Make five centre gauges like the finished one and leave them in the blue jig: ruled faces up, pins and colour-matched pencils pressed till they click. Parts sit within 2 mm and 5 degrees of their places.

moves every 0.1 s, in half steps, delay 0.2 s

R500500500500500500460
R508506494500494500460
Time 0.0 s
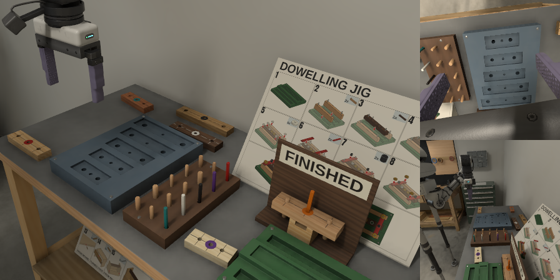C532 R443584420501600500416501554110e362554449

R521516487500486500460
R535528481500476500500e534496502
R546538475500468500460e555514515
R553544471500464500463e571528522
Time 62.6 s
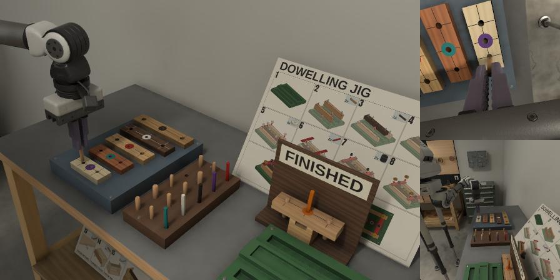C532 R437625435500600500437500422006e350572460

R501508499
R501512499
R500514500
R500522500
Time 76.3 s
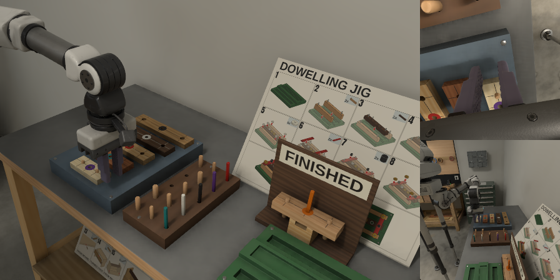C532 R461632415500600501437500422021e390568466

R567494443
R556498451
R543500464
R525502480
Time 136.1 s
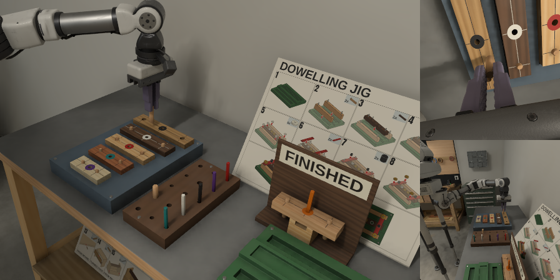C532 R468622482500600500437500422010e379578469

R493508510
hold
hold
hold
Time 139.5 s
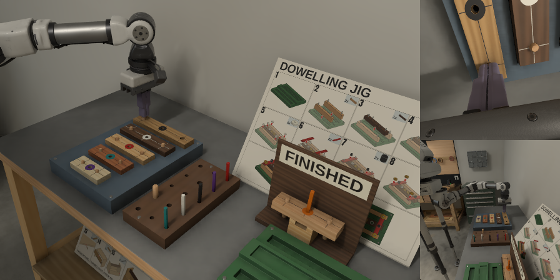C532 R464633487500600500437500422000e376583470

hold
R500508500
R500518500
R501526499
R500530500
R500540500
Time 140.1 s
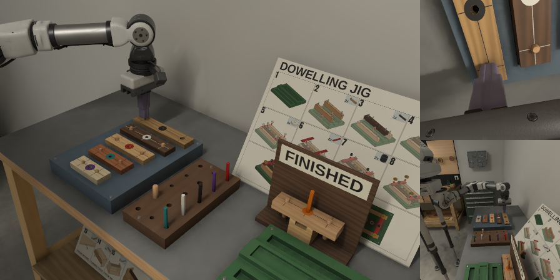C532 R464634487500600500437500422000e376584470

R500544500
R500546500
hold
hold
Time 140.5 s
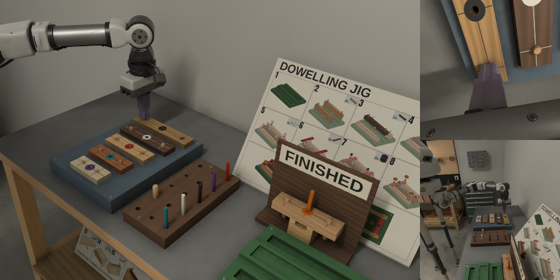C532 R464634487501600502437502422000e376584470

R500520500
R501498496496500501525
R505488472
R512482442
R517484416
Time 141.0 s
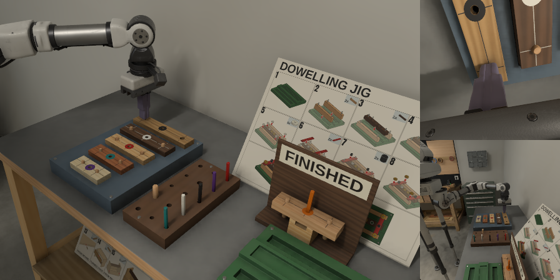C532 R465634487500600500437500422000e376584470

R523492399
R524498389
R524496387500500500500
R524496387
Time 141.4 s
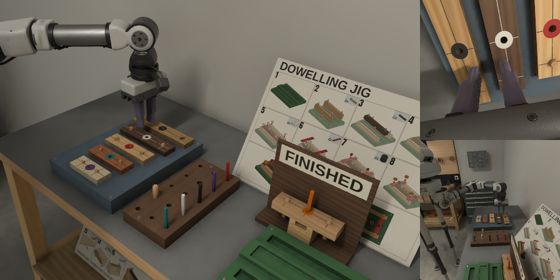C532 R469631468500600500437500422025e379581469

R524496387
R524498387
R524498387
R524498389
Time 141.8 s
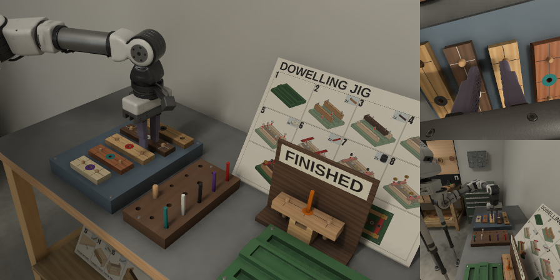C532 R474631444500600500437500422025e388577469

R523498397500500500500
R519500412
R513504432
R507504462
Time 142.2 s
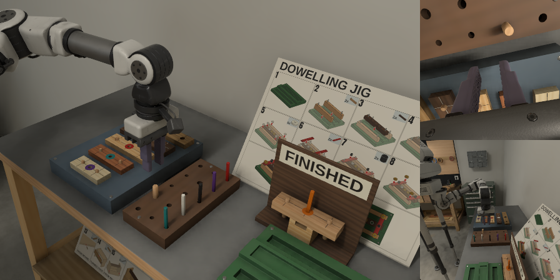C532 R479630422500600500437500422025e402574466

R504504484
hold
hold
hold
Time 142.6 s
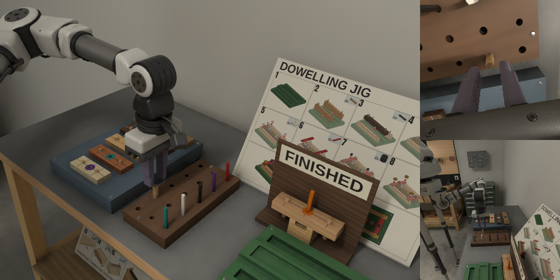C532 R480631414500600500437500422025e406573465

R499512501
R499524501
R500526500
R500520500
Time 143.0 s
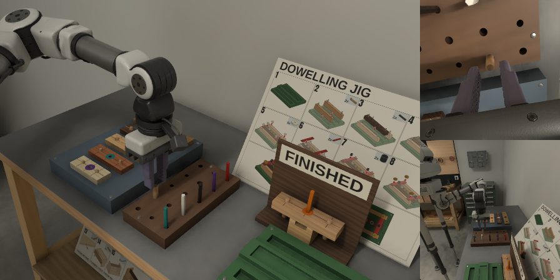C532 R480634415500600500437500422025e405574466

R500512500
hold
hold
R500500500500500500475
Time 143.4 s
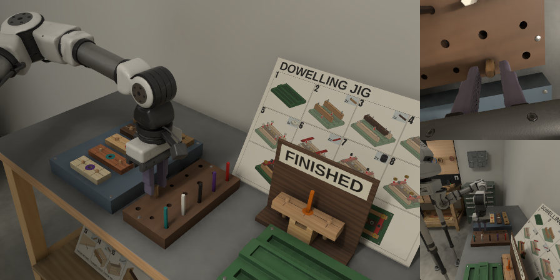C532 R480636415500600500437500422025e406576466

hold
hold
hold
hold
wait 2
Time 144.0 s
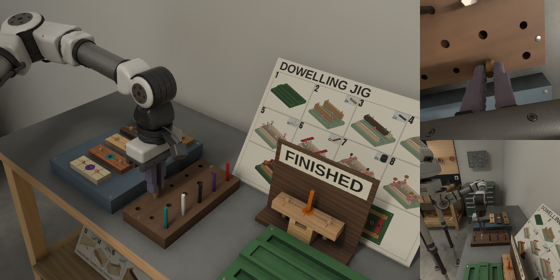C532 R480636415500600500437500422010e406576466

hold
R500492500
R500484500
R500470500
R501462504
R506468525
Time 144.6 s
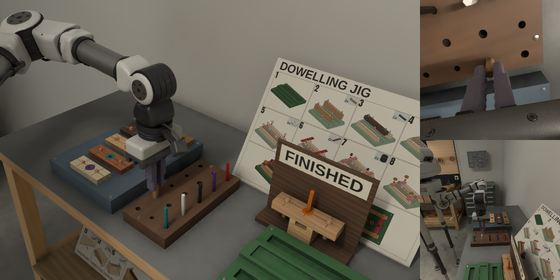C532 R480633415500600500437500422010e405574466

R512482554
R518490576
R519490589
R521488593
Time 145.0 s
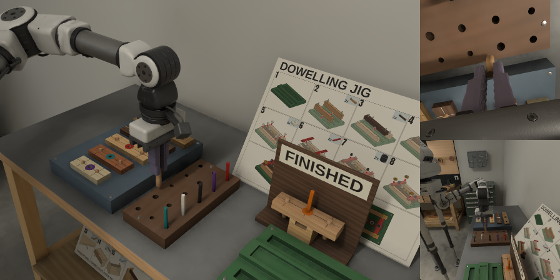C532 R482628424500600500437500422010e402573466

R521488596
R522488597
R522488595
R521490587
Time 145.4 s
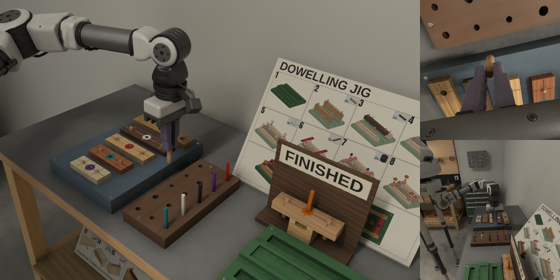C532 R487625444500600500437500422010e400575467

R519492580
R516498569500500500500
R512504554
R507506530
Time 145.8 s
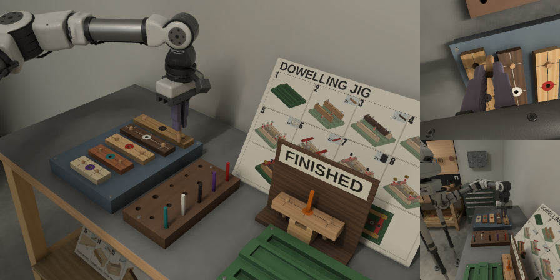C532 R491624461500600500437500422010e401576467

R503504511
hold
hold
hold
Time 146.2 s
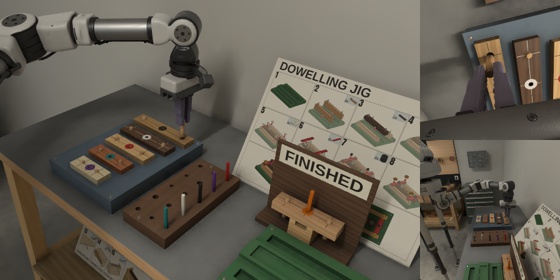C532 R491625466500600500437500422010e402577467

R501504499
R501508499
R501512499
R500516500
R500522500
R500528500
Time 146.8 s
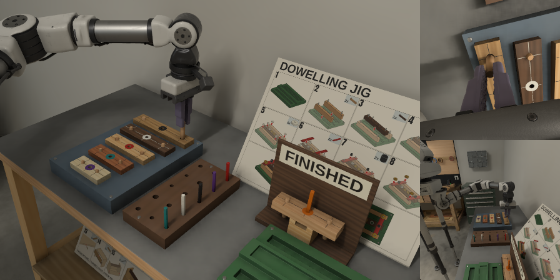C532 R492626465500600500437500422010e402578468

R500532500
R500532500e497524506
R500526500
R500518497500500500510
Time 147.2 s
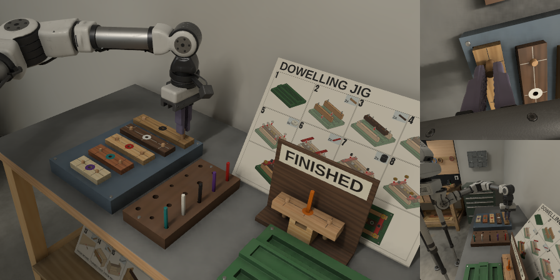C532 R492632465500600500437500422010e402581468

R500508500500500500508
R500502500
hold
R500498500
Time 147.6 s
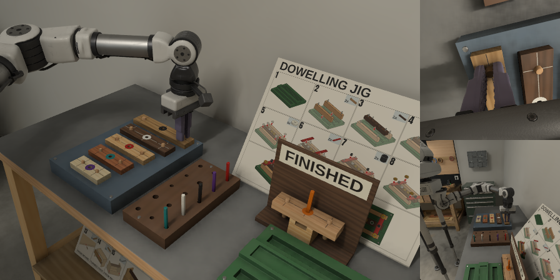C532 R492635465500600500437500422018e402583469

R500490500
R499482499
R499484499
R500492500
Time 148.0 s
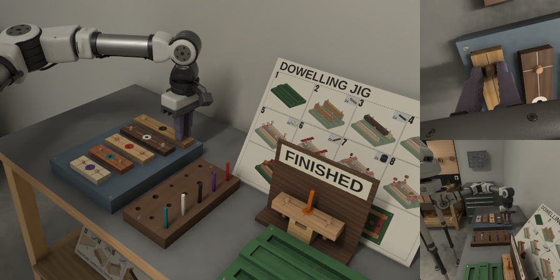C532 R492634465500600500437500422018e401582469

hold
hold
R500500500500500500482
hold
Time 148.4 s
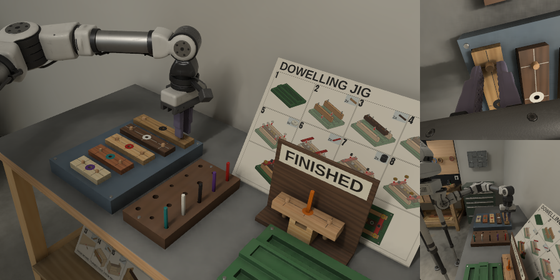C532 R492633465500600500437500422018e402582468

hold
hold
hold
R501508499
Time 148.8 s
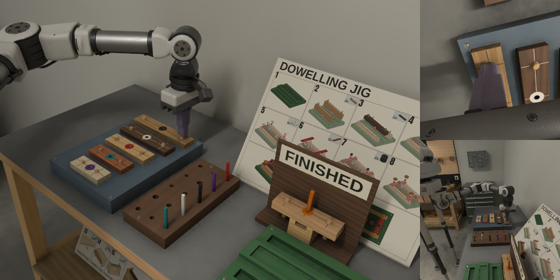C532 R492633465500600500437500422000e402582468

R501516499
R500526500
R499532501
R499540501
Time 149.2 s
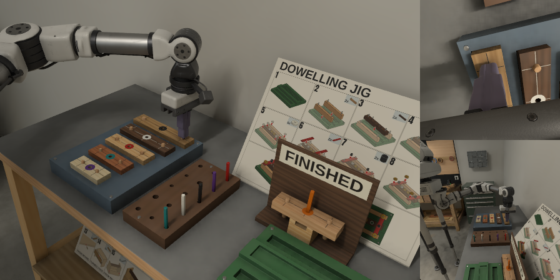C532 R492634465501600500437500422000e402582469

R499548501
hold
R499548501
hold
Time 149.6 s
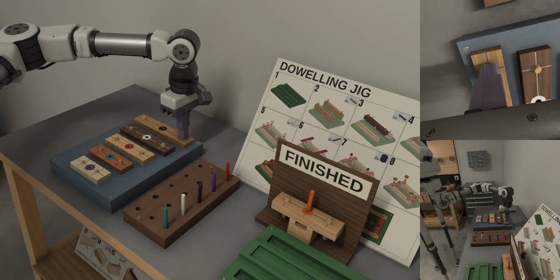C532 R492634465502600501437502422000e401583469

hold
R499522501
R500498497497500503522
R510486476
R522476449
R534476422
